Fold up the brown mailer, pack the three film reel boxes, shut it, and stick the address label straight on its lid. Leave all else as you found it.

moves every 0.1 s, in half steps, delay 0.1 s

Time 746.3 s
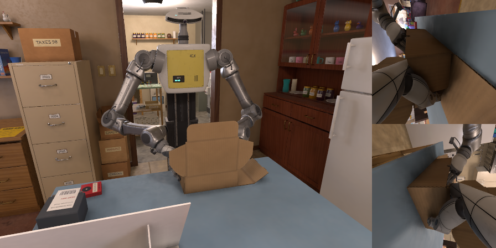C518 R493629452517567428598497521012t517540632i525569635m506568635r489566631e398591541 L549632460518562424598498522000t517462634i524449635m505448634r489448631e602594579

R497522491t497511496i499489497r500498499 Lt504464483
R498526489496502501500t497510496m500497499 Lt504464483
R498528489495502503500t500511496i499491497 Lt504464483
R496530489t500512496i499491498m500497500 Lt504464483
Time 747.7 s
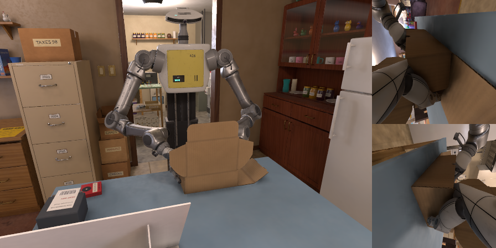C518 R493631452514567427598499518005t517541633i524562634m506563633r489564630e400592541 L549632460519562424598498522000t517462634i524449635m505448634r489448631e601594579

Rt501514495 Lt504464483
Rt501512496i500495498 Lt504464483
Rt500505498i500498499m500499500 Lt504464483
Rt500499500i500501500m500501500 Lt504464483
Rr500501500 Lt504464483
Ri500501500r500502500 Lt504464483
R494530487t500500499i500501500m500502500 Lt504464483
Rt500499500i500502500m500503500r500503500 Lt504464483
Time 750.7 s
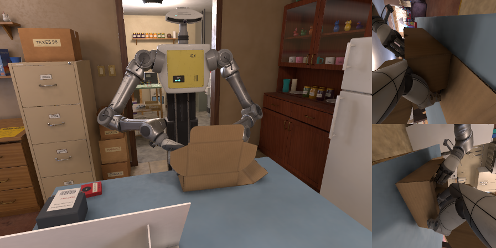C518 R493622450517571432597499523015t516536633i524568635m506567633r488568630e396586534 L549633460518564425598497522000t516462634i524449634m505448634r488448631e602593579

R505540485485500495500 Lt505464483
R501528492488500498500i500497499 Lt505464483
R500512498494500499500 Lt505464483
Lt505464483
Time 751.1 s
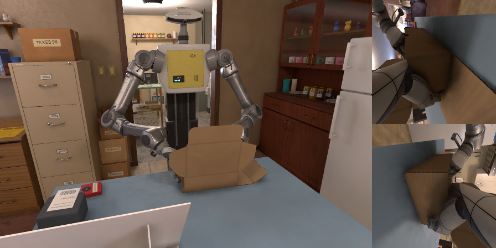C518 R494628447518565426597499523014t516536633i524566635m506567633r488568630e398589537 L549633460519564425598497522000t516462634i524450634m505448634r488448631e602594579

Lt505464483
Rt499497501i501502501m500503502r500502501 Lt505464483
Rt500500501i501503501m500499502r500498501 Lt505464483
Rt500501501i501503501r500497501 Lt505464483
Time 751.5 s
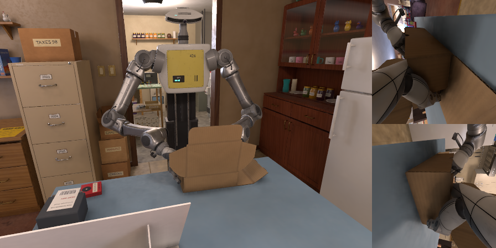C518 R494628447518564426597499523018t516534634i525568635m506568635r488569631e398589537 L549633460519564425598497522000t516462634i524450634m504448634r488448631e602594579

Rt500503500m500495500r500496500 Lt505464483
Rt501504500m500499500r500495500 Lt505464483
Rr500495500 Lt505464483
Rt500501500i500498500m500498500r500497500 Lt505464483
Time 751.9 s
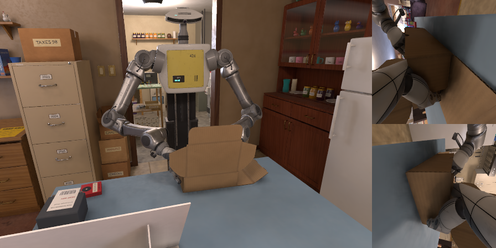C518 R494628447518564426597499523015t516537634i525569636m506567636r488563632e398589537 L549633460519564425598497522000t516462634i524450634m504448634r488448631e602594579

Rt500508497i499494498m500495498 Lt505464483
Rt501515494i499490497m500493497r500497499 Lt505464483
Rt502519493i499490497r500496499 Lt505464483
Rt501517494i499494498 Lt505464483
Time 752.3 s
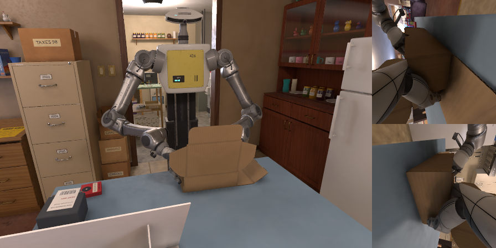C518 R494628447518564426597499523007t517540633i524563634m506563634r488562631e398589537 L549633460519564425598497522000t516462634i524450634m505448634r488448631e602594579

R504504503t501516494m500496499r500496499 Lt505464483
R504510503t501516494r500496498 Lt505464483
R502514502t501517494i500497499 Lt505464483
R502518502t501517494 Lt505464483
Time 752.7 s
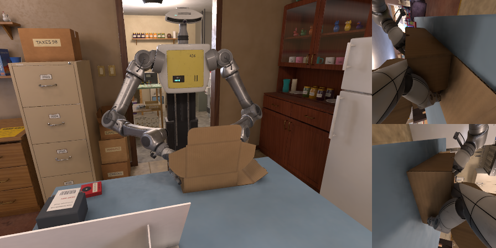C518 R494629447518564426597499523005t517540633i524562633m507561634r488561631e399589537 L549633460519564425598497522000t516462634i524450634m504448634r488448631e602594579

R502524502t501517494 Lt505464483
R502528502t501517494i499495499r500499500 Lt505464483
R502532500t501517494 Lt505464483
R500536500t501517494 Lt505464483
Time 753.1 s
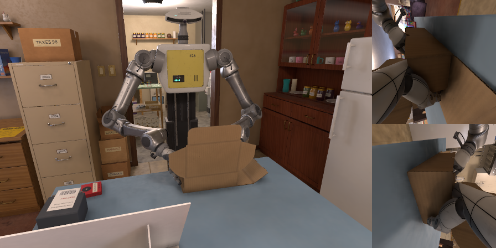C518 R494630447518565426597499522005t517540633i524560634m507561634r488561631e399589536 L549633460519564425597497522000t516462634i524450634m504448634r488448631e602594579

R500538500t501517494r500498499 Lt505464483
R500540498t501517494 Lt505464483
R500540498t501517494 Lt505464483
Rt502518494 Lt505464483
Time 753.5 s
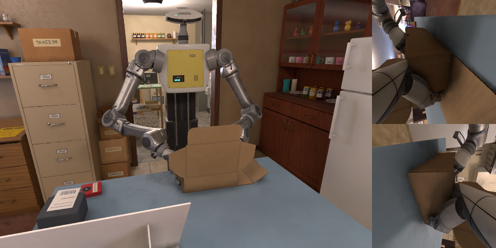C518 R494630447517567428598499522005t517539634i523560634m507560634r488560630e399589535 L549633460519564425597497522000t516462634i524450634m504448634r488448631e602594579

Rt502518494 Lt505464483
Rt502518494 Lt505464483
Rt502518493 Lt505464483
Rt502518493 Lt505464483
Rt502518493 Lt505464483
Rt502518494 Lt505464483
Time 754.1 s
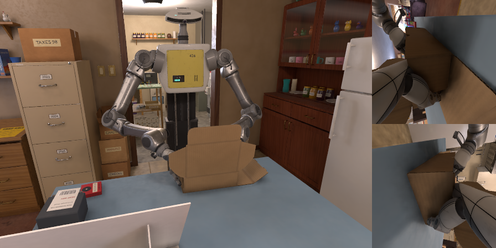C518 R494631447517568429598499522005t517539634i523560633m507560634r488560630e399588535 L549633460519564425597497522000t516462635i525450634m505448634r488448631e602594579

Rt502518494 Lt504468486i496513493m501507496
Rt502518494 Lt501486496i498506498m501503499r500501499
R498536498t502518494 Lt500501500i499500500m499500500r500499500
Rt502518493 Li500499500m499499500
Rt502518493 Li500498500r500499500
Rt502518493 Lt500499499m500498500r500499500
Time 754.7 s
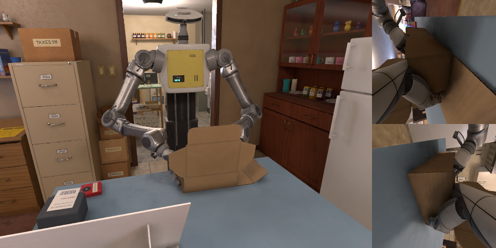C518 R494631447517568429598499522005t517539633i523560634m507560634r488560630e399588535 L549633460519564425597497522002t516466635i524449634m504447634r488446631e602594579

Rt502518494 Lt500500499i500496500m500497500r500497500
Rt502518494 Lt500503499i501490500m500492500r500493500
Rt502518494 Lt499505500i502481502m501489501r500492499
Rt502518494 Lt499505500i502480501m501490501r500491500
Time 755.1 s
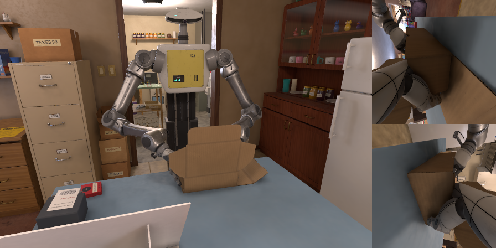C518 R494631447517568428598499522005t517539634i523560634m507560634r488560630e399588535 L549633461519564425598497522011t515468634i524444632m505439634r488440630e602594579

Rt502518493 Li501480502m501494501r500492501
Rt502518493 Li500483502m501497500
Rt502518493 Lt501494499i500492502m501501500r500500501
Rt502518494 Lt502484497i500504501m501504499r500504500
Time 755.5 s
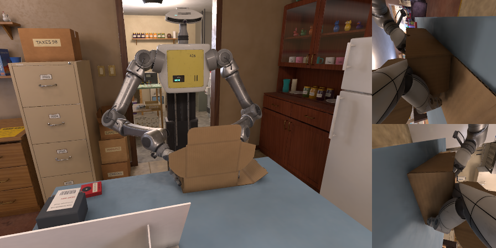C518 R494631447517568428598499522005t517539633i523560634m507560634r488560630e399588535 L549633461518563425598498522023t515470634i524429633m506433635r488433631e602594579

Rt502518494 Lt503474492i500513498m500507497
Rt502518494 Lt504468487i499518495m500509496
Rt502518494 Lt501480492i499513496m500505498
Rt502518493 Lt500490496i499505498m500503499r500501500
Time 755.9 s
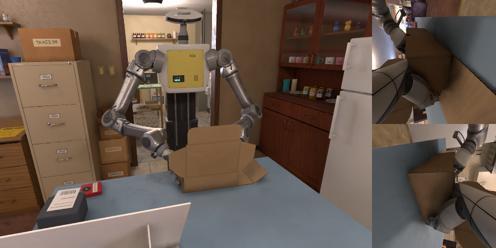C518 R494631447517568429598499522005t517539634i523560634m507560634r488560630e399588535 L549633460518564425598498522000t518452630i524438633m506439633r488437631e602594579

Rt502518493 Lt499496499i500502500m500501500
Rt502518493 Lt499501500i500500501m500500501
Rt502518494 Lt498504502i501498501m500499501
Rt502518494 Lt498506502i501496501m500498501
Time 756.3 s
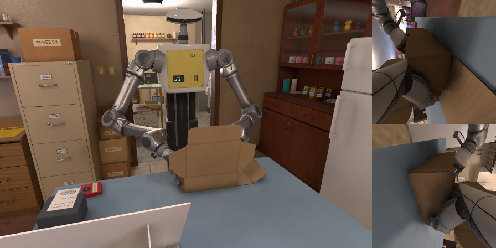C518 R494631447517568428598499522005t517539633i523560634m507560634r488560630e399588535 L549633461518563425598498522002t518456631i524438634m507438634r488438631e602594579

Rt502518494 Lt498505502i501495501
Rt502518494 Lt499504501
Rt502518493 Lt499503501i501495502m500499500
Rt502518493 Li501495502
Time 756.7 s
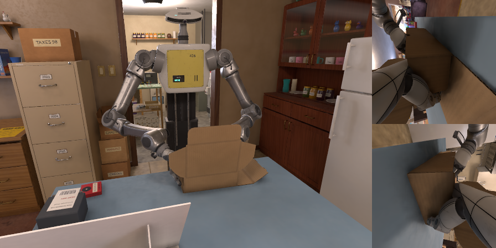C518 R494631447517568428598499522005t517539634i523560634m507560634r488560630e399588535 L549633461519563425597498522010t516463633i524437633m507436635r488438631e602594579

Rt502518493 Lt499502500
Rt502518494 Li501494501
Rt502518494 Lm500499500
Rt502518494
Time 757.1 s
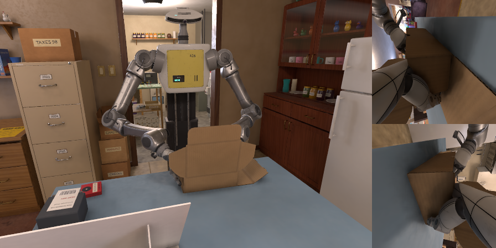C518 R494631447517568428598499522005t517539634i523560634m507560634r488560630e399588535 L549633461518563425598498522013t516465633i524436633m507435635r488438631e602594579

R498532498t502524490i500493497m500496498 Lt500497499i500497501m500501500
R498524502t504532485i499489495m499494497r501497499 Lt500493499i500499501
R495514505488500498500t504532485 Lt501489497i500501500m500503499
R495504507t504533485i498487495m499492497 Lt500492498
R494496511491500496500t504532485e500516533 Lt500496499i501499501r500501500
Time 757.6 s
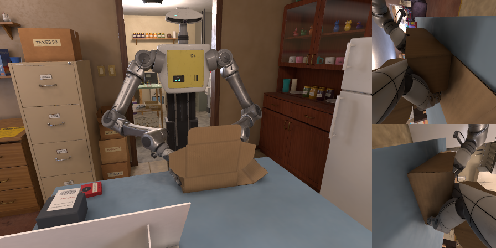C518 R494630448516567428598500521004t517540633i524560634m506561634r489561631e399589536 L549633460518564425598498522003t518457632i524437633m507438634r488438631e602594579

R496496509491500496500t504532485i498486494e501512529 Lt499502501i501497502m500500501
Rt504532485 Lt499504502i501496502m500499501
Rt504532485 Lt499505502
Rt504532485 Lt499504501i501496501m500499500
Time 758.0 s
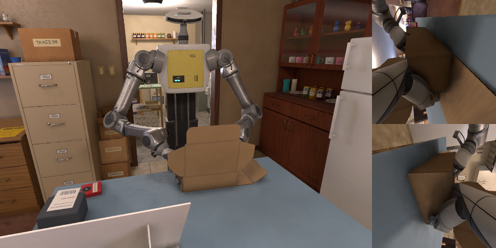C518 R493630449515567427598500520004t517540634i523560634m506560635r489561631e400591539 L549633460518563424598498521008t517461633i524437634m507437635r488439631e602594580

Rt504532485 Li501495501
Rt504532485 Lm500499500
Rt504532485 Lt500501500i501495502
Rt504532485
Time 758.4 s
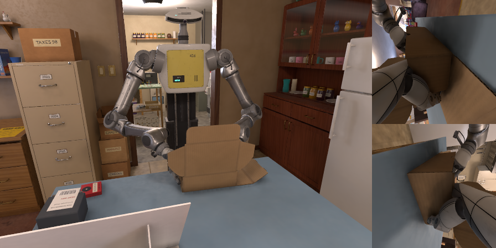C518 R493630449515567427598500520004t517541634i523560634m506560635r489561631e400591539 L549633460518563424598498522012t516464634i524436634m507436635r488439631e602594580

Rt504532484m500491495 Lt500501500
R500506500t504532484
R500510500t504532485
R500514502t504532485
R500520502t504532485m500492496
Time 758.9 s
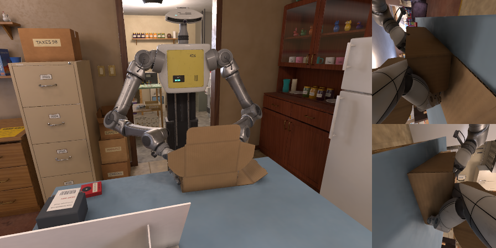C518 R493630449515567427598500519004t517540634i523560634m506560634r489560631e400591539 L549633460518563424598498522013t516465634i524436634m507436635r488439631e602594580

R500524500t504532484
R498530500t504532484i499487494
R498534500t504532484
R498538500t504533484
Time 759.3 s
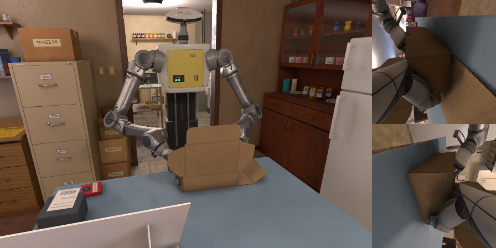C518 R493631449515567427598499519004t517540634i524559634m507560634r489560631e401591538 L549633460518563424598498522013t516465634i524435634m507436635r488439631e602593579

Rt504533484 L504518499
Rt504533484
Rt504533484
Rt504533484
Rt504533484
Rt504533484
Rt504533484
Rt504533484
Rt503528487i499490495m499494497
Rt502522491i500494497m500496498r500498499
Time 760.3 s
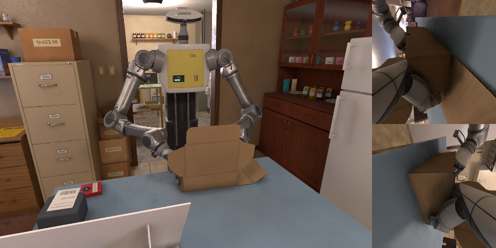C518 R493631449515567428598499519004t517540634i524559633m506560634r489560631e401591538 L549633461518563424598498522013t516465634i524435634m507436635r488439631e602594579

Rt502518494i500496499m500497499r500499500
Rt501514495i500498499m500498499
Rt501512497i500499500m500499500
Rt501511497i499500500
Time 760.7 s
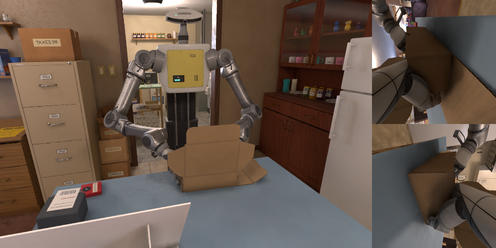C518 R493631449515568428598499519006t517538634i524560634m506560634r489560631e401591538 L549633461518563424598498522013t516465634i524435634m507436635r488439631e602594579

R496536499t501510497
Rt501509497i500501500m500499500
Rt501509497
Rt501508498m500500499 L504516499492502499500
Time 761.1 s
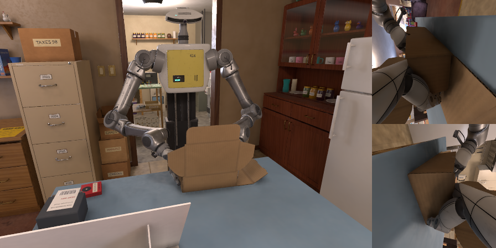C518 R493631449515568428598499519007t516538634i524561634m507560635r489560631e400590538 L549633461518563424598498522013t516465634i524435634m507436635r488439631e602594579

Rt501508498 L505512497486502498500
Rt501508498 L505508495482502497500
Rt501508498 L505506493478502496500
Rt501508498m500500501 L505504493478502496500t500501500i500501500m500497500r500494500
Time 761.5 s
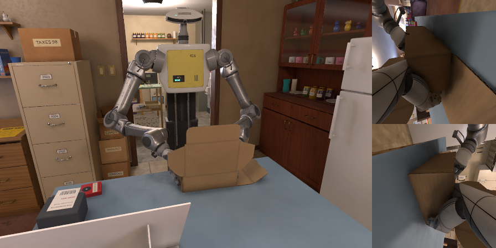C518 R493631449515568429598499519007t516538634i524561634m507561634r489560631e400590538 L549631460519558421597498522015t516465634i525431635m507436635r488439631e600595581

Rt501508498 Lt500501501
Rt501508498 Lt500501501
Rt501508498 L504512499490502498500
Rt501508498
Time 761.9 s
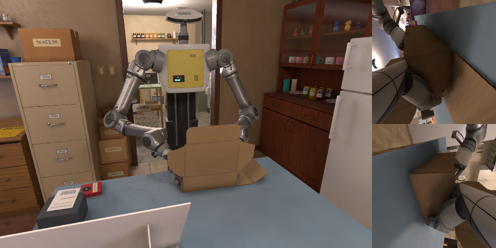C518 R493631449515568429598499520007t516538634i524561634m507561635r489560631e400590538 L549631459520555419597498523018t516467635i525433635m507433635r488433631e599596582

Rt501508498
Rt501508498 Lt500498499i500502500m500502500r500502500
Rt501508498 Li500505500m500504500r500505500
Rt501508498
Rt501508498 Lt500500501i500505500m500504500r500505500
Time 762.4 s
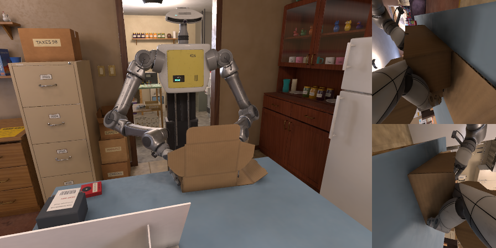C518 R493631449515568429598499519007t516538634i524561634m507561635r489560631e400590538 L549631459520555419597498522013t516466634i525437635m507437635r488437631e599596582

Rt501508498 Lt500501500i500505500m500504500r500505500
Rt501508498 Li500505500m500504500r500505500
Rt501508498 Li500506500m500504501r500505500
Rt501508498 Lm500504500
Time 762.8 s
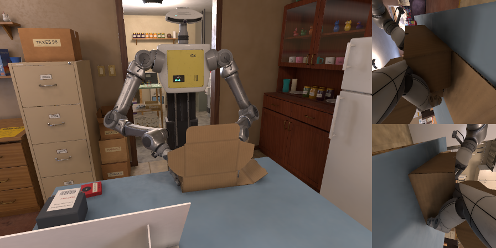C518 R493632449515568428598499519007t516538634i524561634m507561635r489560631e401591538 L549631459520555419597498522008t516467634i525443636m507442636r488443631e599596582

Rt501508498 Lt500497500i500502499m500500499r500504500
Rt501508498 Lt502484495i498507496m500502497
Rt501508498 Lt503472489i497513493m499505496
Rt501508498 Lt504468485i497515492m499508496r501506497
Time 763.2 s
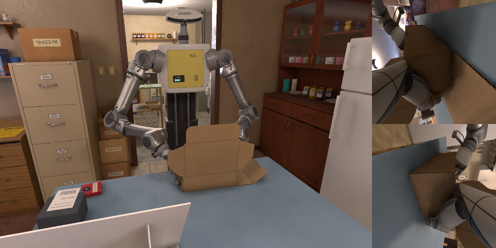C518 R493632449515568428598499519007t516538634i524561634m507561635r489560631e401591538 L549631459520555419597498522000t517460632i524447634m506445633r488444632e599596582

Rt501508498 Lt503471487r501508496
Rt501508498 Lt503472488i497516492m500506498
Rt501508498 Lt502472488i499517492r500507497
Rt501508498 Lt502472488
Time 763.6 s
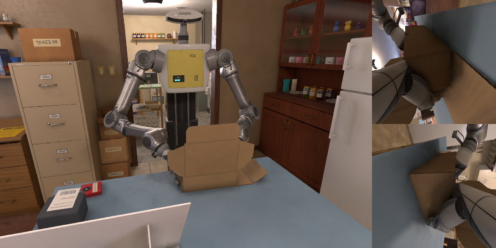C518 R493632449515568428598499519007t516538634i524561634m507561635r489560631e401591538 L549630459520555419598498522000t517460633i525447634m506445633r489445632e599596582

Rt501508498 Lt502472487i496515492
Rt501508498 Lt502472487
R496528499t501508498 Lt502472487
R496516499t501508498 Lt502472487
R496504499t501508498 Lt502472487
R498492500t501507498 Lt503471486r500506497
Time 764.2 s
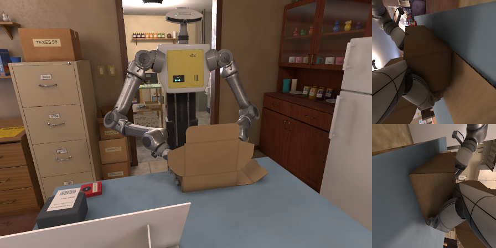C518 R493631449515568428598500519007t517538634i524562634m507561635r489560631e400591538 L549631459520555419598498522000t517460633i524447634m506445633r489445632e599596582

R498486502t501507498m500499499 Lt503471486
R498488502t500506498 L506516501496502501500t503471486
Rt500506498 L506520503500502502500t503471486r500505498
Rt500506498 L506522503502500500500t503471486
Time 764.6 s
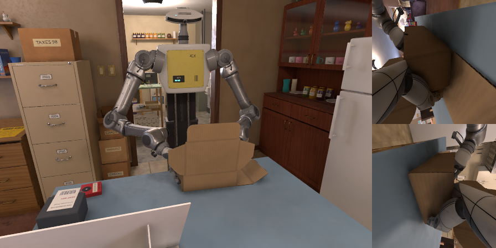C518 R493629449515565426598500520007t517539634i524562634m507562635r489561631e400591539 L549631459519557420598498521000t517460633i524447634m506446633r489446631e601595582

Rt500506498 L506522503504500501500t503471486
Rt500506498 L505524505506500503500t503471487
R500500502t500506498 L505526505506500503500t503471487
Rt500506498 Lt503471487
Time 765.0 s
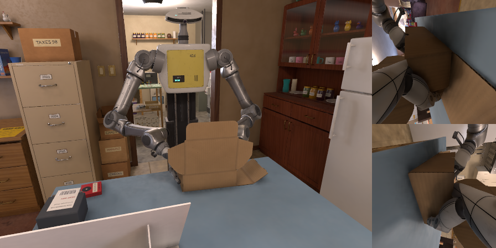C518 R493629449515565426598500520007t517539634i524562634m507562635r489561632e400591540 L549632460518560422598498521000t517460633i524447634m506446633r488446631e602594580

Rt500506498 Lt503471487
Rt500506498 Lt503471487
Rt500506498 Lt503471487
Rt500506498 Lt503471487
Rt500506498 Lt503471487
Rt500504499r500498499 Lt503471487
Rt500501500m500499500r500499500 Lt503471487
Rt500499500i500501500m500501500r500501500 Lt503471487
Lt503471487
Rt500499500i500502500m500502500r500501500 Lt503471487
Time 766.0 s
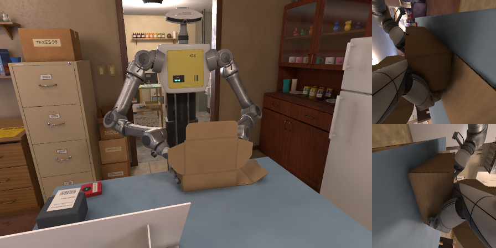C518 R493629449516565425598499520009t516538634i524563634m507563635r489562632e399591540 L549632460518560422598498521000t517460633i524447634m506446633r488446631e602594580

Rt500499500r500501500 Lt503471487
Rt499496500i500504500m500504500r500504500 Lt503471487
Lt503471487
Rt499496500m500504500r500505500 Lt503471487
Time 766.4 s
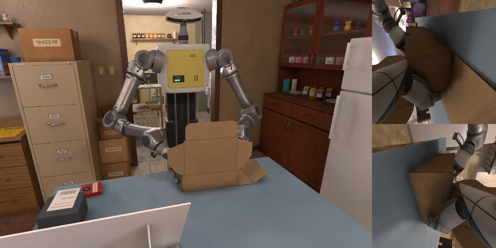C518 R493629449516564425598499521014t516535634i524566634m507566635r489565632e399591540 L549632460518560422598498521000t517460633i524447634m506446633r488446631e602594580

Ri500502501r500504500 Lt503471487
Rm500502500 Lt503471487
Lt503471487
Lt503471487
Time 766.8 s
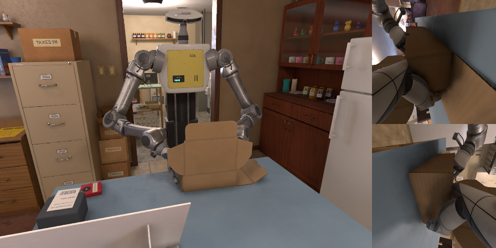C518 R493629449517564425598499521020t516532634i524569635m507569635r489570632e399591540 L549632460518560422598498521000t517460633i524447634m506446633r488446631e602594580

Lt503471487
Lt503471487
R500488502504500501500 Lt503471487
R498454510516502503500 Lt503471487
R499422516528502505500 Lt503471487
R499414518533500506500e482460442 Lt503471487
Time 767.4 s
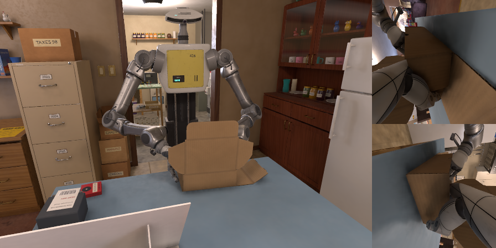C518 R492621451515572432598498520021t516532634i524569635m507569635r489570632e396587535 L549632460518560422598498521000t517460633i524447634m506446633r488446631e602594580

R503422517535500506500e489458437 Lt503471487
R513434517535502508500 Lt503471487
R524446514532506512500 Lt503471487
R538464515531510518500 Lt503471487
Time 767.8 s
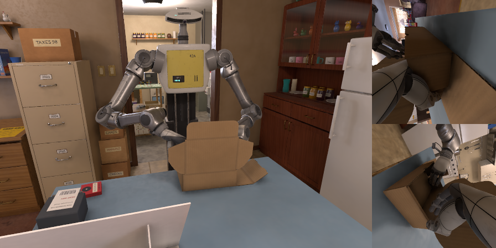C518 R493609455510585449598499518021t516532634i524569635m507569635r489570632e397580523 L549632460518560422598498521000t517460633i524447634m506446633r488446631e602594580

R548478513529512521500 Lt503471487
R553488510524514523500 Lt503471487
R553496510522514524500 Lt503471487
R551510509522514524500 Lt503471487
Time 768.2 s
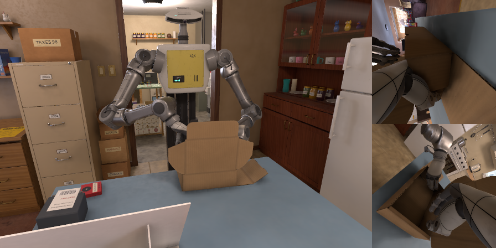C518 R503605458490594468599513509021t516532634i524569635m507569635r489570632e412576510 L549632460518560422598498521000t517460633i524447634m506446633r488446631e602594580

R545532508519512520500 Lt503471487
R528566505510508512500 Lt503471487
R510590502 Lt503471487
R502602502502500500500 Lt503471487
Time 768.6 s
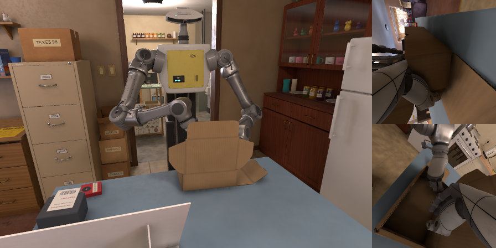C518 R509615459479595477597523504021t516532634i524569635m507569635r489570632e422578509 L549632460518560422598498521000t517460633i524447634m506446633r488446631e602594580

R500592502 Lt503471487
R500566500 Lt503471487
R500540500 Lt503471487
R500526502 Lt503471487
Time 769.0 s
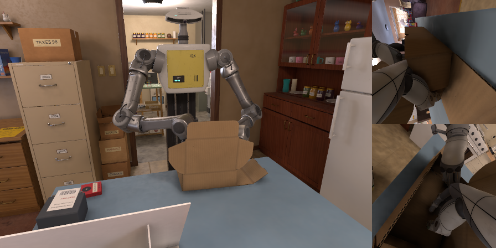C518 R509632459479595478597523505020t516532634i524568635m507569635r489570632e423582512 L549632460518560422598498521000t517460633i524447634m506446633r488446631e602594580

R498524502i501501501 Lt503471487
Ri501504501 Lt503471486
R492520499500500502500i502506502 Lt503471486
Ri502508503 Lt503471486
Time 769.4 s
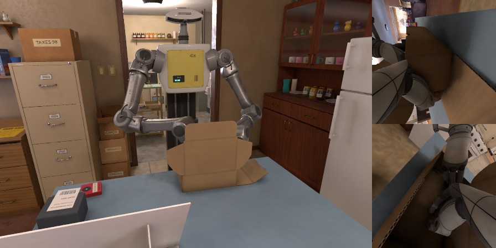C518 R510633460480595478598521505018t516532634i524564633m507569635r489570632e423582513 L549632460518560422598498521000t517460633i524447634m506446633r488445631e602594580

Ri502509504 Lt503471487
Ri502510504 Lt502481493i498510496m500503499r500503499
R492520501i502511504 L506518503t500495499i500502499m500501500r500501500
Ri502512504 L506514503t500501500i500499500m500499500r500499500
Ri503514504 L506508503
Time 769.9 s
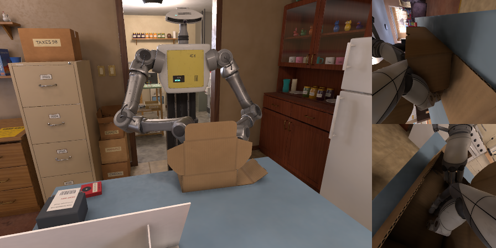C518 R511633460481596478598521505018t516532634i524563634m507569635r489570632e423583513 L549632460518562423598498521001t516463633i524446634m506445633r488444632e602594580

Ri503516504 L506490503502500500500t500500499i500499500m500499500r500499500
Ri503517504 L501448504506502503500i500499500m500499500r500499500
Ri503518504 L499406506511506506500t500502500i500496500m500496500r500497499
Ri503520504 L500388510518508511500t499507500i500488500m500489500r500492499e567440455
